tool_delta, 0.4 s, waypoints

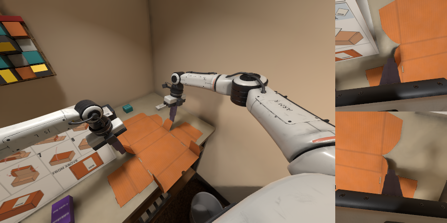R 26 468 513, -11 99 -10, 74 15 65, 0. L -214 469 300, 11 99 10, 74 -15 65, 0. Base. Camera 1349, 0 62 79, 100 0 0

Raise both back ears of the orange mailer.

R500449508518500500500 L500553507482500500500 B500500500
